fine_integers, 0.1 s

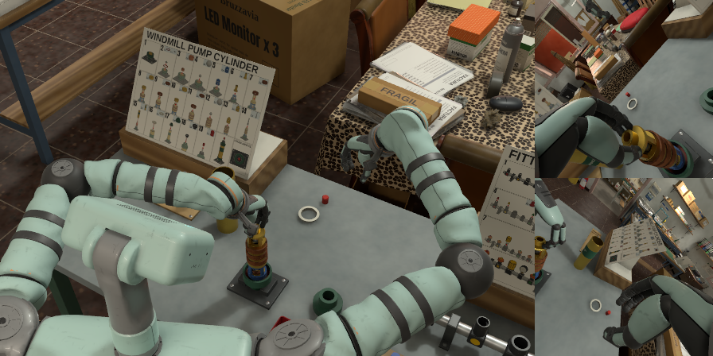R 548 -329 321, 0 0 -100, 77 64 0, 33, tips 13 17 104, 20 62 106, 5 62 105. L 465 -119 214, -1 0 -100, -89 45 0, 23, tips 13 -21 105, 20 -57 105, 5 -57 105. Base. Camera -414 -245 1214, 72 8 -69, 10 -100 -1
54819,-32942,32141,-13270,-28425,-23,3295,1318,1651,10446,2017,6220,10559,518,6191,10496,46493,-11890,21390,16367,-26725,-10,2325,1273,-2135,10460,1987,-5717,10502,495,-5723,10484,0,0,0

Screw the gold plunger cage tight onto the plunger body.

54807,-32954,32142,-13272,-28430,-29,3304,1332,1647,10447,2015,6225,10557,516,6196,10493,46509,-11934,21429,21820,-22608,42,2398,1272,-2071,10462,1991,-5674,10496,577,-5799,10564,4,10,2
